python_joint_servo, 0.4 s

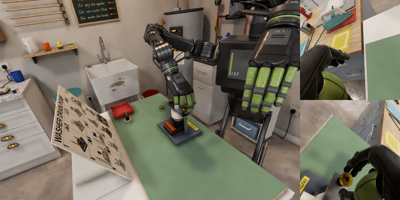R joints 129 47 -123 106 128 -45 -23, 461 -128 161, 1 1 -100, 41 91 1, 30, tips 15 24 124, 24 69 125, 6 70 125, -10 41 65, -22 40 59. L joints 101 24 -59 89 65 -108 55, 526 94 304, 0 0 -100, -100 0 0, 96, tips 15 12 123, 21 -106 124, 4 -106 125, -13 -107 122, -28 -104 102. Torso joints 402. Base. Camera 911 130 496, -62 -61 -49, -64 76 -12
right.servo_j([2.248, 0.819, -2.148, 1.850, 2.226, -0.786, -0.402])
right.gripper.move(0.030)
right.move_thumb(0.015, 0.024, 0.124)
right.move_index(0.024, 0.069, 0.125)
right.move_middle(0.006, 0.070, 0.125)
right.move_ring(-0.010, 0.041, 0.065)
right.move_little(-0.022, 0.040, 0.059)
left.servo_j([1.767, 0.410, -1.025, 1.560, 1.134, -1.892, 0.963])
left.gripper.move(0.096)
left.move_thumb(0.015, 0.012, 0.123)
left.move_index(0.021, -0.106, 0.124)
left.move_middle(0.004, -0.106, 0.125)
left.move_ring(-0.013, -0.107, 0.122)
left.move_little(-0.028, -0.104, 0.102)
torso.move(0.402)
base.move(0.000, 0.000, 0.000)

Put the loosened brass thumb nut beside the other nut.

right.servo_j([2.593, 0.600, -2.534, 2.058, 1.843, -0.482, 0.613])
right.move_little(-0.021, 0.039, 0.060)
left.servo_j([1.766, 0.411, -1.025, 1.561, 1.133, -1.891, 0.963])
